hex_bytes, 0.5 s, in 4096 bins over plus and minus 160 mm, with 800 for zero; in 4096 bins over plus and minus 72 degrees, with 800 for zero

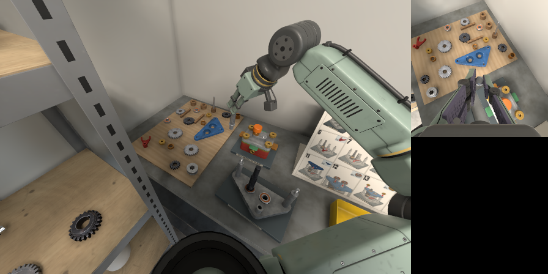R 103 282 448, -27 85 46, 86 -1 52, 14. Base. Head 3 44. Camera 492, 0 69 72, 100 0 0

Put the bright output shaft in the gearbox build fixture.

33271C4C89187FB63EF0B800800800800800
